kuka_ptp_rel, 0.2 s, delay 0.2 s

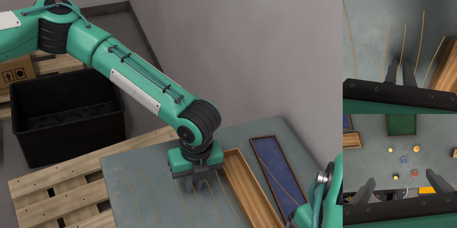R joints 96 46 -86 91 -86 98 -134, 635 -278 256, 0 0 -100, 0 -100 0, 110. L joints 79 23 -98 81 82 -77 143, 638 82 12, 0 0 -100, 99 -14 0, 13. Torso joints 644. Camera 368 -416 800, 28 65 -70, 92 -39 0

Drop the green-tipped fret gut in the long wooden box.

L: PTP_REL {A1 0.01, A2 -0.05, A3 -0.01, A4 -0.06, A5 0.04, A6 -0.06, A7 -0.49}
L: GRIP(0.0)
